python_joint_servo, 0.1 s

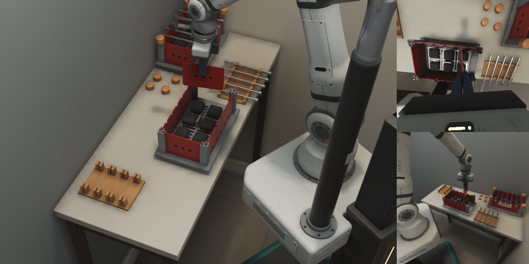R joints -14 15 120 0 45 -30, 474 104 212, 0 0 -100, 69 -72 0, 3. Torso joints 545. Base. Camera -520 819 1271, 56 -39 -73, -57 -82 0
arm.servo_j([-0.244, 0.261, 2.101, 0.005, 0.779, -0.525])
arm.gripper.move(0.003)
torso.move(0.545)
base.move(0.000, 0.000, 0.000)

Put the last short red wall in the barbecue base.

arm.servo_j([-0.151, 0.283, 2.087, 0.003, 0.772, -0.484])
arm.gripper.move(0.000)
